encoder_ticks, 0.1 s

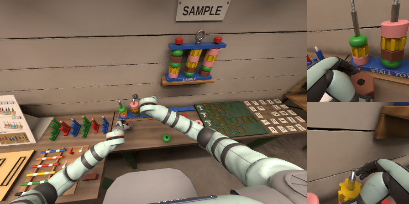R joints 42 13 -46 97 31 -116 155, 527 -19 150, 44 36 -82, 64 -77 1, 62, tips 12 2 105, 18 76 106, 3 77 106. L joints 15 30 -45 112 12 -86 137, 443 124 40, 38 -43 -82, -75 -67 0, 43, tips 13 -11 105, 18 -66 105, 3 -67 105. Torso joints 353. Base. Head -6 46. Camera 90 -7 633, 67 -7 -74, -10 -99 0
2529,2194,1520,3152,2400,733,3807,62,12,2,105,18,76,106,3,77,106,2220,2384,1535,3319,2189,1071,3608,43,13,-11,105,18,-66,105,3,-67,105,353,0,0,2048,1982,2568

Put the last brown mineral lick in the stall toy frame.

2491,2211,1556,3215,2400,726,3755,62,13,1,105,18,76,106,3,77,106,2239,2405,1582,3389,2283,1007,3569,28,15,-33,101,18,-50,102,3,-58,103,353,0,0,2048,1982,2568
